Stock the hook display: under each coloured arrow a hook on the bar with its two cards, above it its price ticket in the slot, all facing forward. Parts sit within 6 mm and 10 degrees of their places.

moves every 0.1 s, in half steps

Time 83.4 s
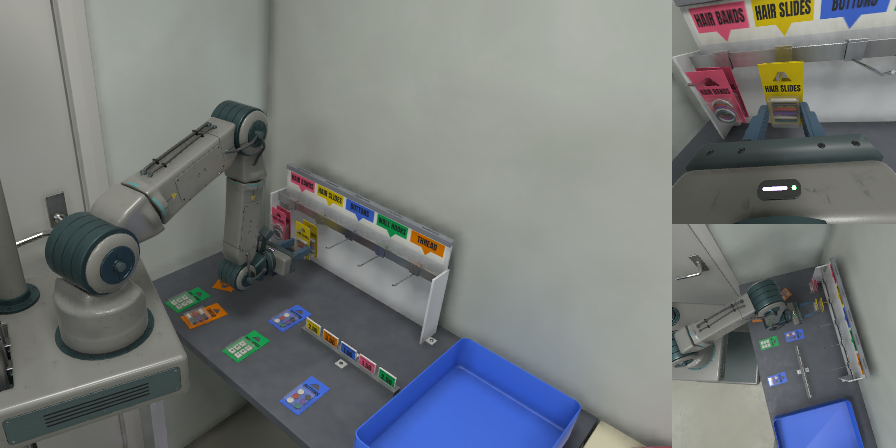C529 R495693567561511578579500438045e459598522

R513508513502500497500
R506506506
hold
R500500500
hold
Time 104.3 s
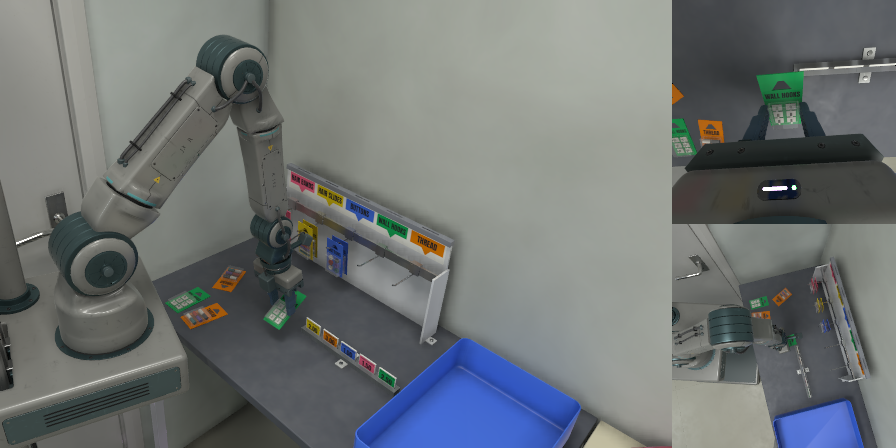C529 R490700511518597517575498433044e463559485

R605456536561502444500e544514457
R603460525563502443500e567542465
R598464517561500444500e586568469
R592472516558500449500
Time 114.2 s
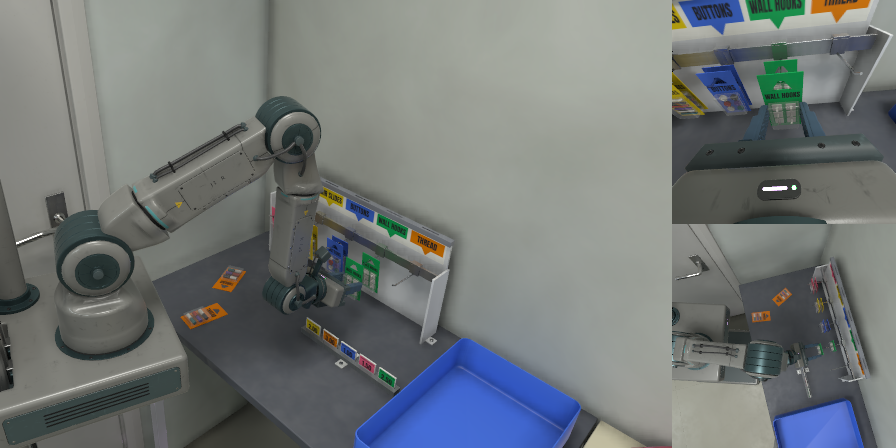C529 R527689522565532569573500432044e486582481

R515504517501500498500
R519508522504500498500
R521510523505500496500
R524508525506500494500
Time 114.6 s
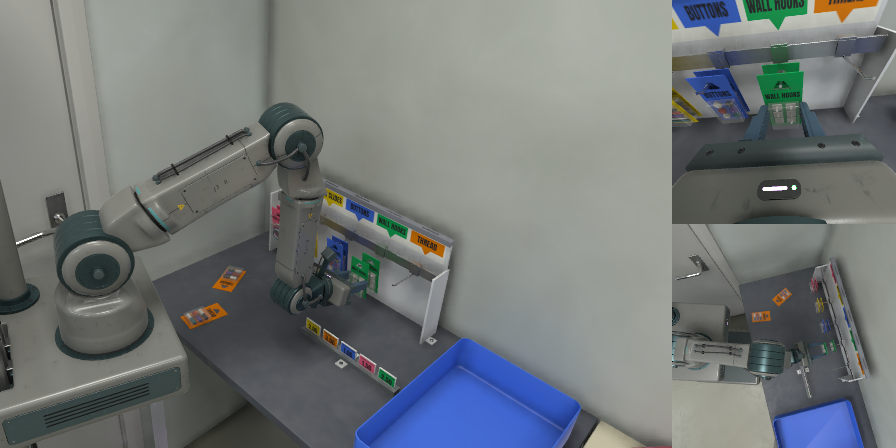C529 R531690527566528570573500432044e487585483

R525506528507500493500
R519506522
R513508513502500497500
hold
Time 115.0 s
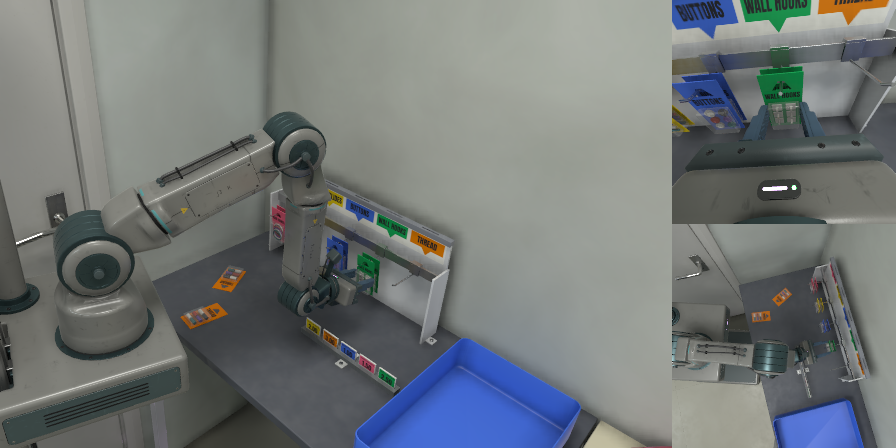C529 R535692531566524571573500432044e489590485

R502502501
hold
hold
R500500500502500501511
hold
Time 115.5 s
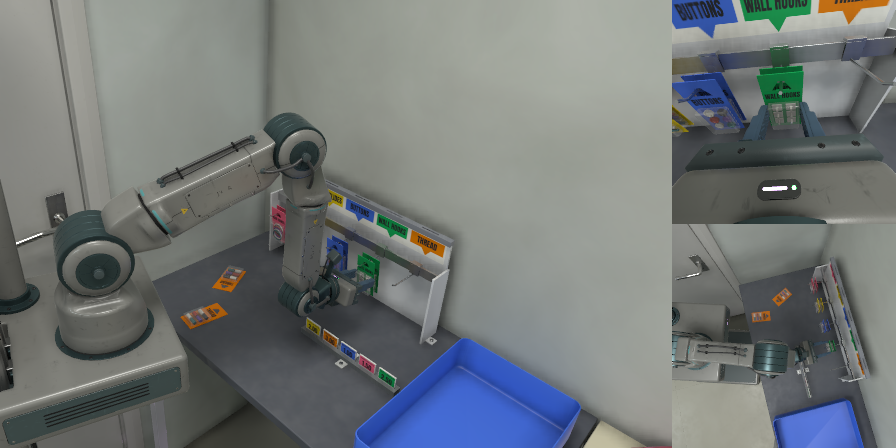C529 R535692531566524571573500432052e489591485

hold
hold
R499498497
R488498485
R473496476497500498500
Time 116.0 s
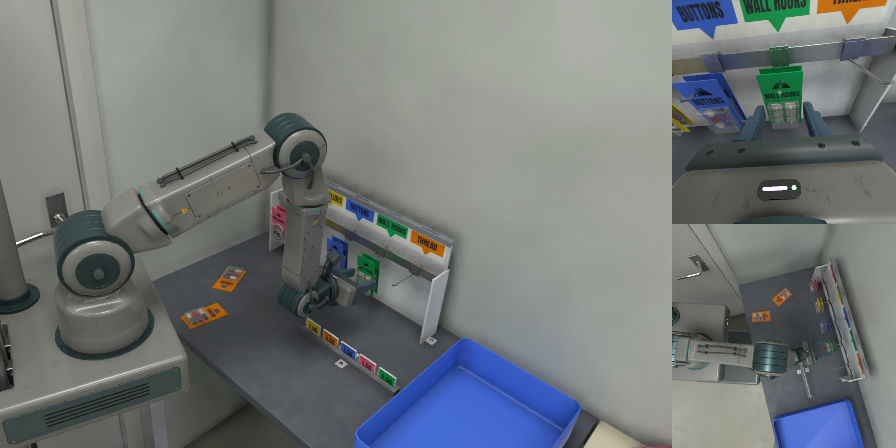C529 R534692530566524571573500432055e489590484

R459498479488498492500
R446500492478494486500
R433504516459486474500
R423506539445480463500
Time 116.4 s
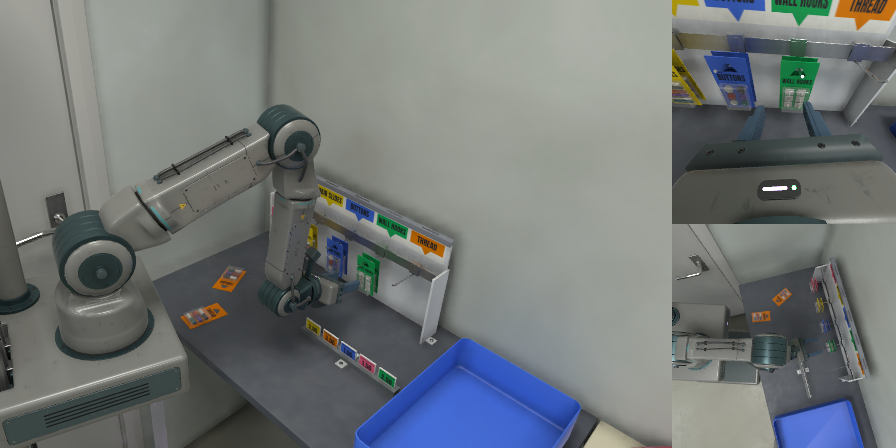C529 R523692528566529570575480437055e484587490

R418508550437476458500
R418510547435472456500
R419510546434468458500
R420510544435466461500
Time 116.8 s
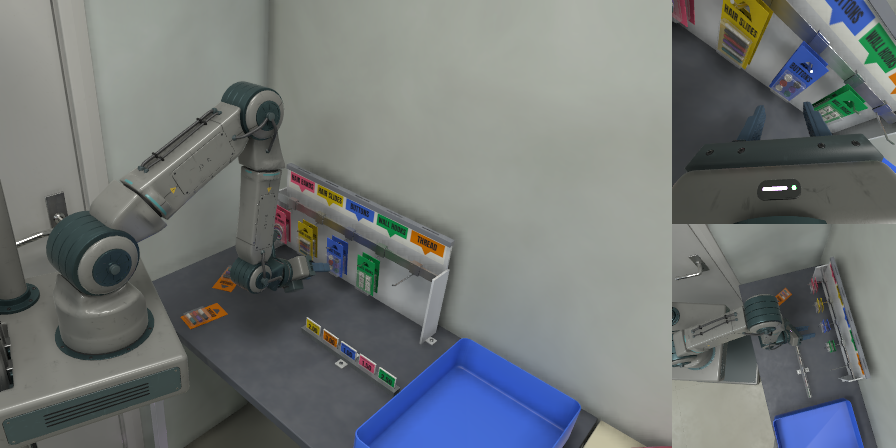C529 R505694539563540567570433475055e465583509

R423510543435464461500
R425508540436460462500
R427508537437456465500
R430508536440454467500
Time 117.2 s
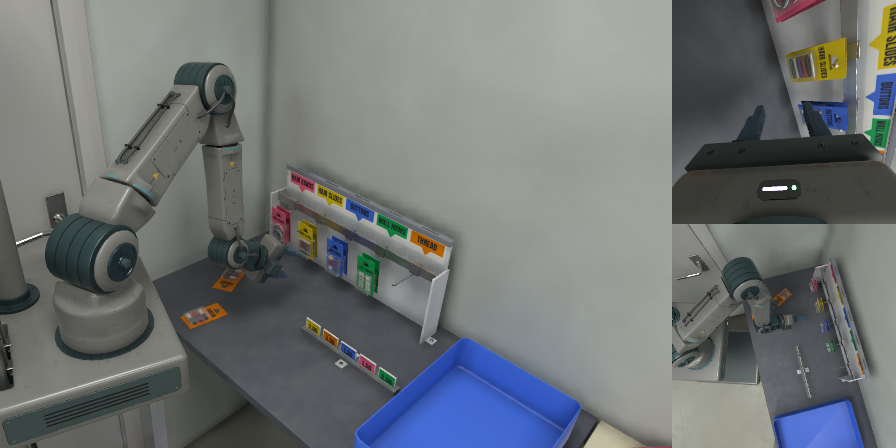C529 R488696548557554562546417530055e441578521

R433510535441450470500
R435508532443448471500
R437508529444444472500
R438510527447442476500
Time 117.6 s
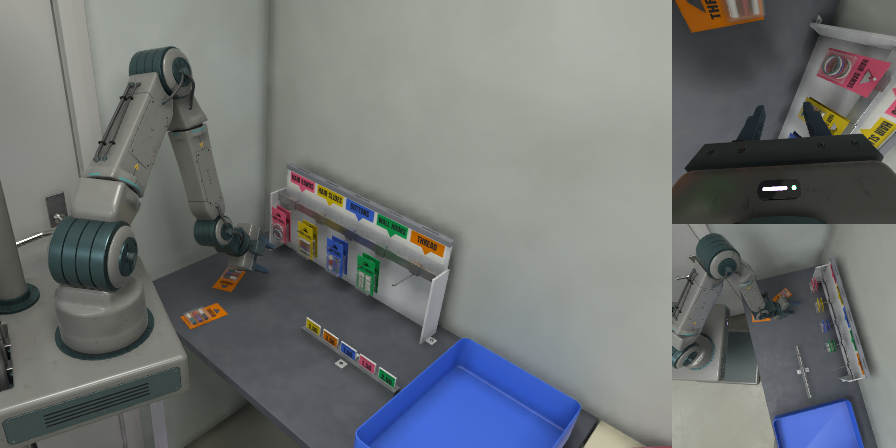C529 R473698555547568556506434575055e420574524

R440508528450438478500
R442508525451436481500
R447510521454434483500
R448510519457430485500
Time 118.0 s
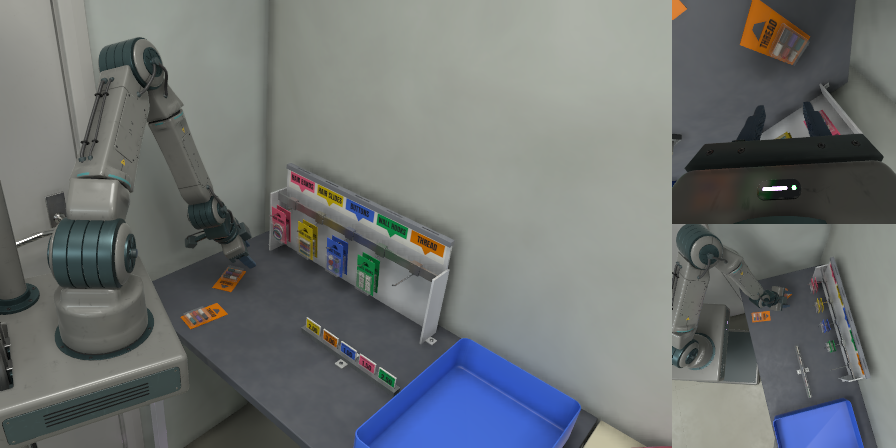C529 R460700560534581548458467584055e408571522

R450512518463428488500
R455518514465426492500
R465532511469426492500
R473544509474430493500
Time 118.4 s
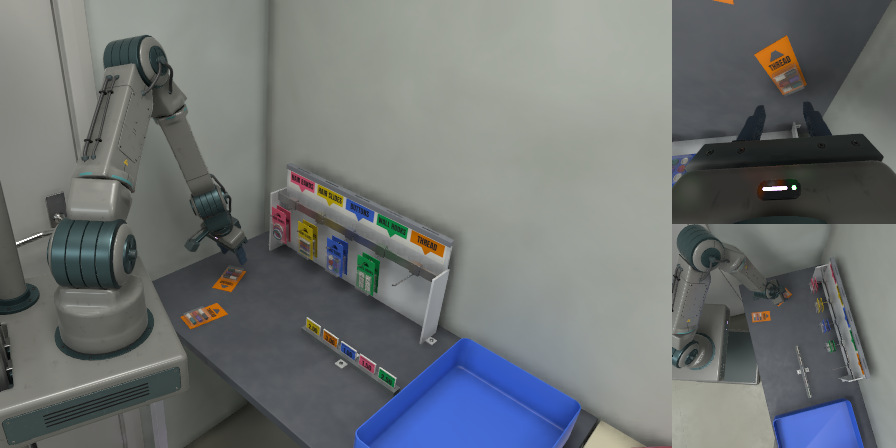C529 R450704564517590539416493553055e412570521

R482544505482446495500
R492534502489466498500
R497518501496484500500e526512504
R498506499e514502500
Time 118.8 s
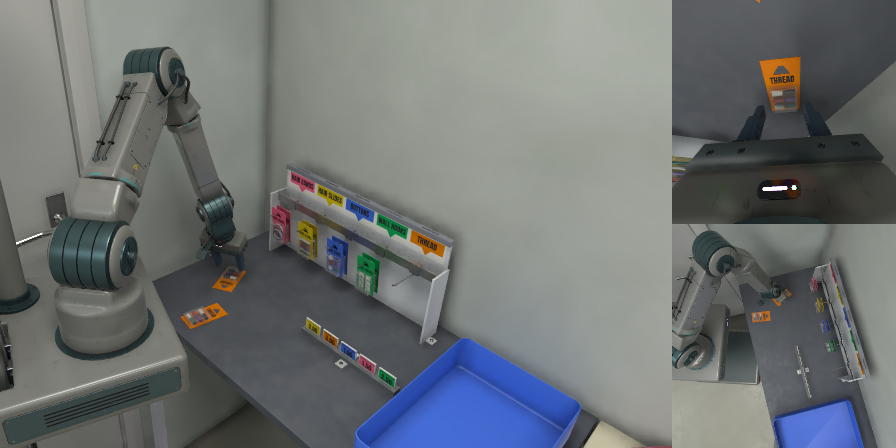C529 R448712565510594534404500527055e419575524

R501500498500500500500e506500499
hold
R500502500
R500508500
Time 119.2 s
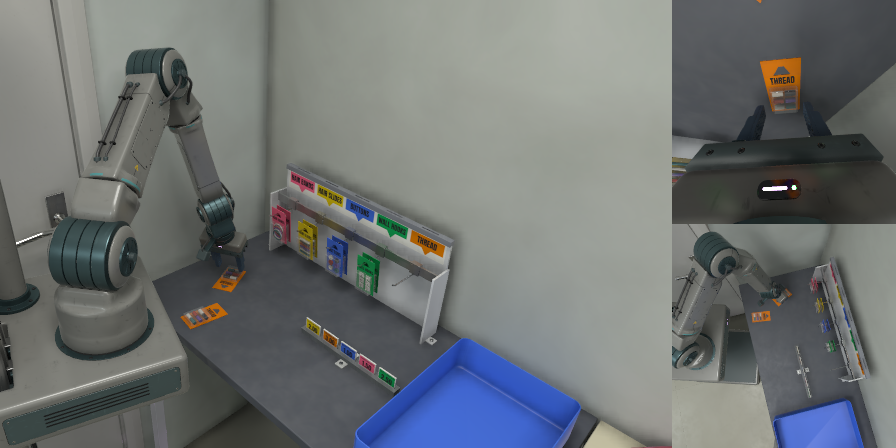C529 R448712564510594534404500527055e420575524

R500518500
R500526500
R499530502499500502500
R499528502
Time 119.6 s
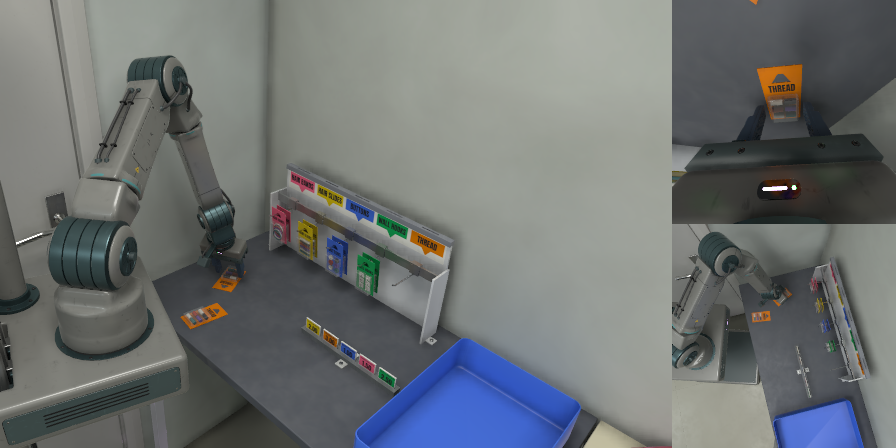C529 R448718565509594533404500527055e419579527

R501524498500500500497
R500512500500498500496
hold
R501500498500500500497
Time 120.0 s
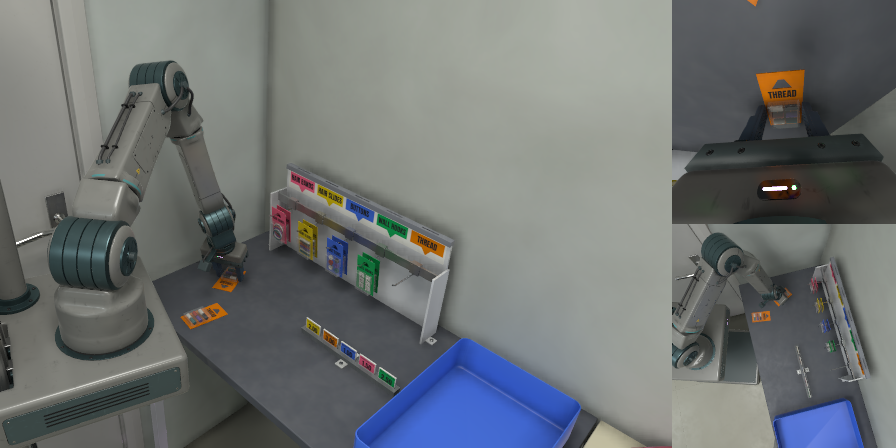C529 R448720565509594533404500526048e419582529

hold
R500500500500500500497
hold
R500498500500500500497
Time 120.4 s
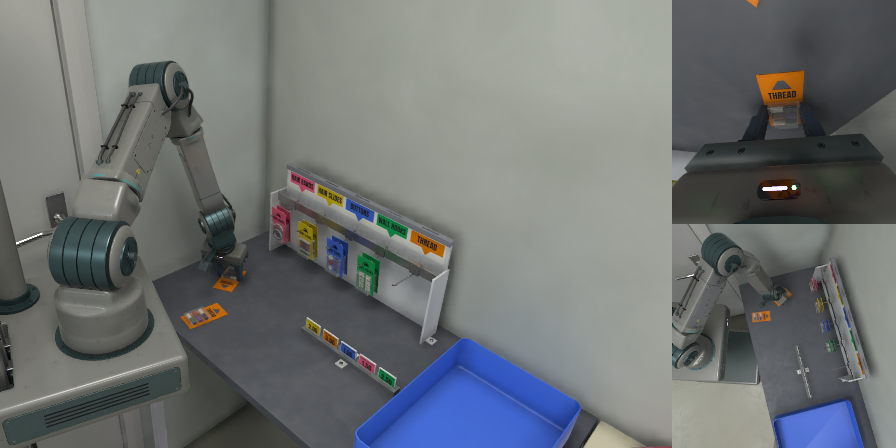C529 R448721565509594533404500526044e419583529

hold
hold
R500498500
R500482500
R502464497502504501500
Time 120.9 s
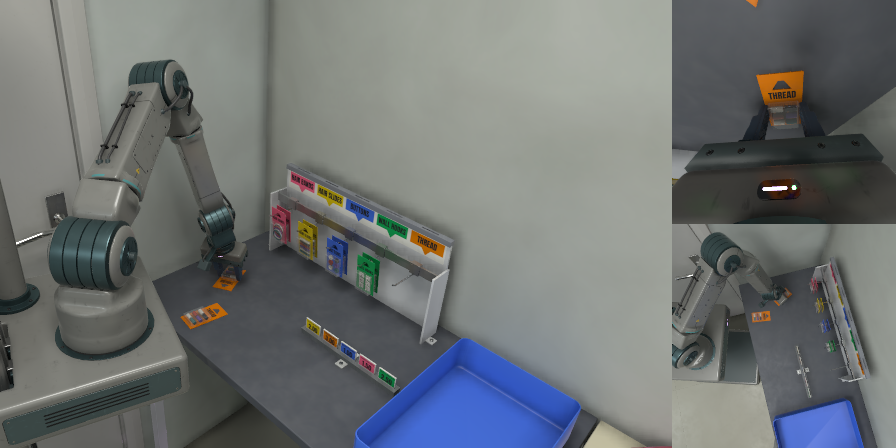C529 R448719565509594533404500526044e419581528

R515456491506514502500
R531454482511528502500
R551462468517548506500
R570470457525564509500
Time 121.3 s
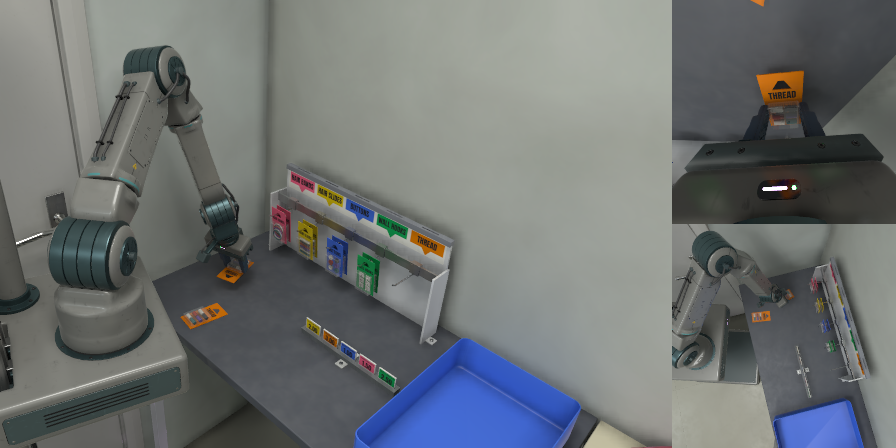C529 R454710561514591538412494546044e419574523

R580474452531572510500
R582474450534574514500
R581474447536572518500
R581476447539570520500
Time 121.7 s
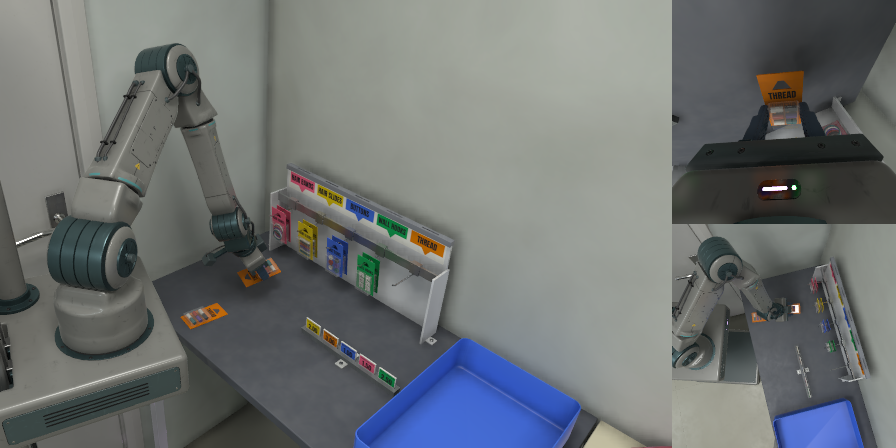C529 R472704550528583549450469581044e428572521

R578476448541568521500
R578478448543566522500
R578478448545562526500
R578480445547560530500
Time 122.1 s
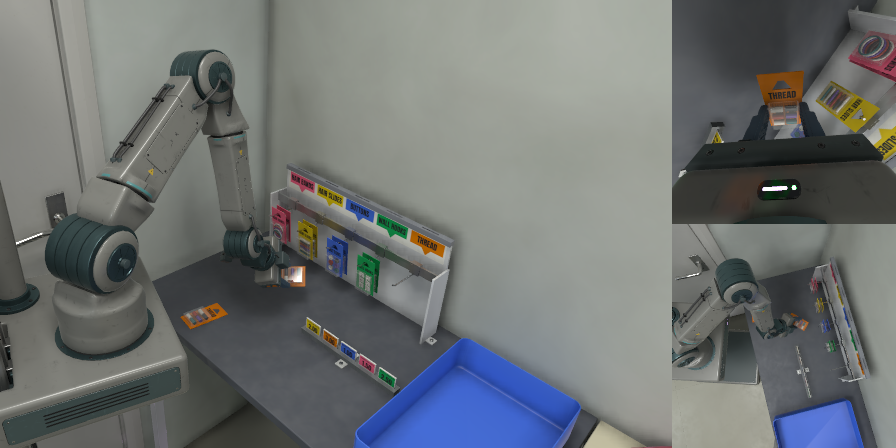C529 R490699538541572557501438578044e447572513

R576480444549558531500
R574482443551556532500
R575482446552554533500
R575482446553552536500
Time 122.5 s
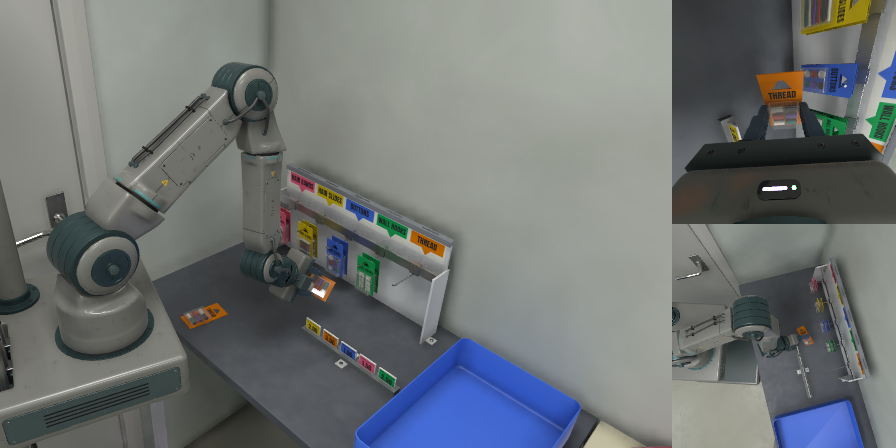C529 R507695526550560563546420539044e468573498

R574484443555548537500
R573484442556546538500
R571486441557544541500
R571486441557542541500
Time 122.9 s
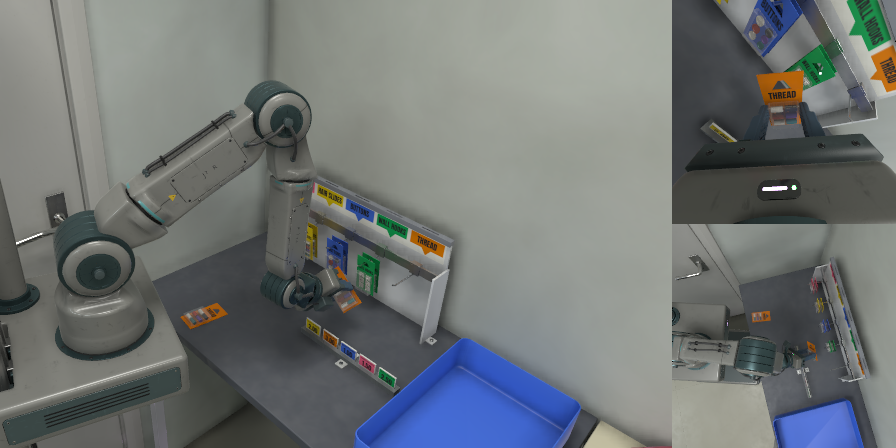C529 R523691513557549566573434486044e483575477

R571488441559540542500
R571488443559538542500
R568490460556534538500
R559492481551530535500
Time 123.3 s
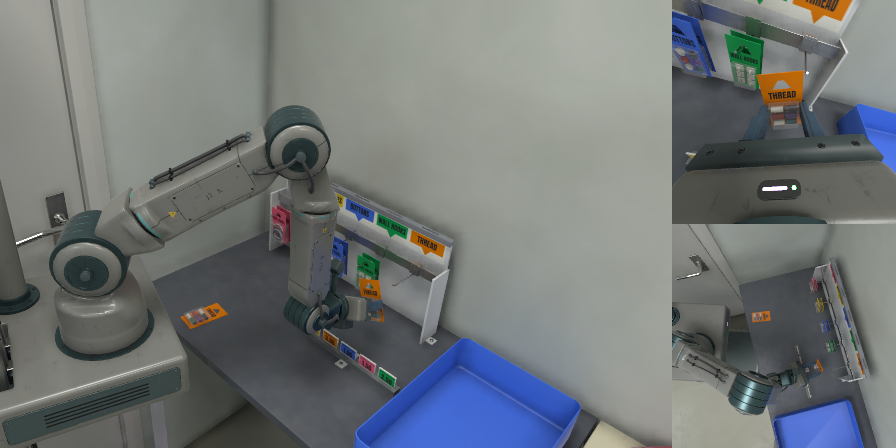C529 R539689502563538568578474443044e492580457

R544496505539520527500
R531498518527512517500
R515500514514506509500
hold
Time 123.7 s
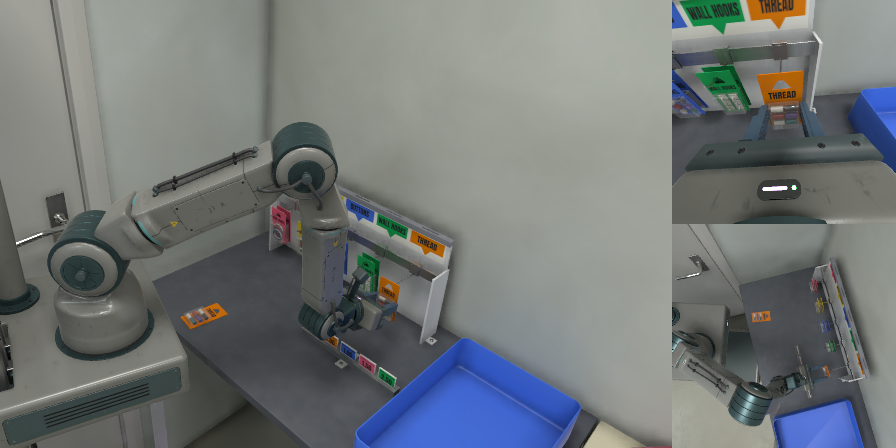C529 R546688504565533569573499432044e494583452

hold
R500500500
hold
R504502505501500498500
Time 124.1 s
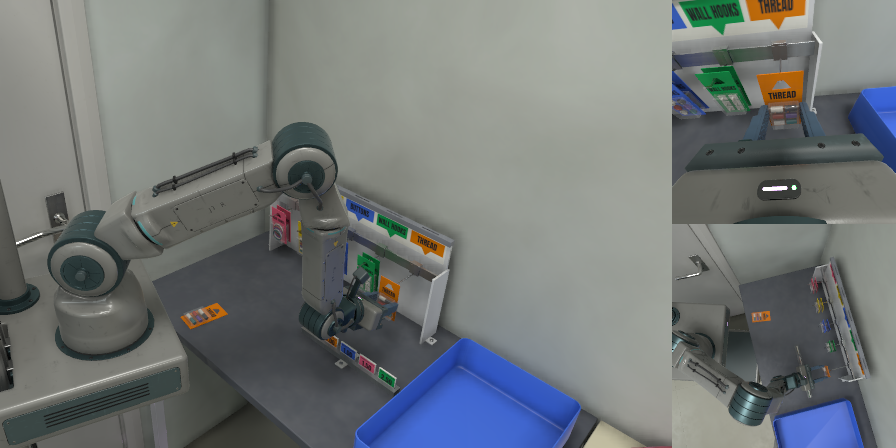C529 R546688504565533569573499432044e494583452

R510504511
R516508520504502498500
R521510523505502496500
R524510525505500496500
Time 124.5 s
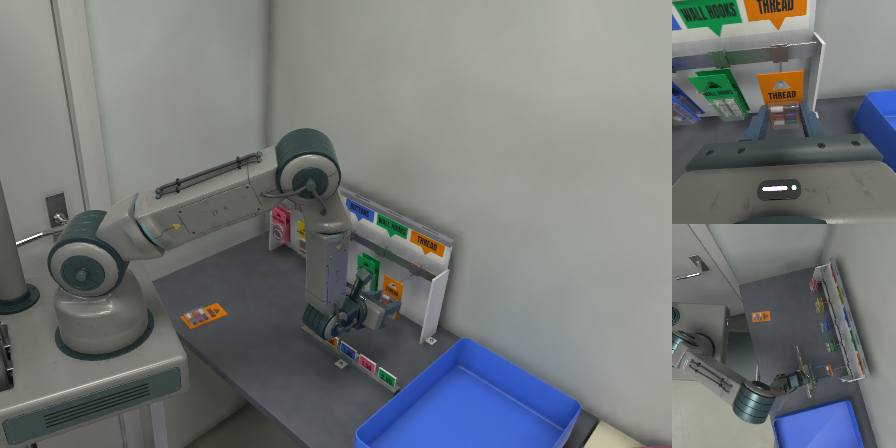C529 R549690507566529569572500431044e496587453

R526506526505500496500
R527502529503500495500
R528502530503500495500
R524504525504500498500
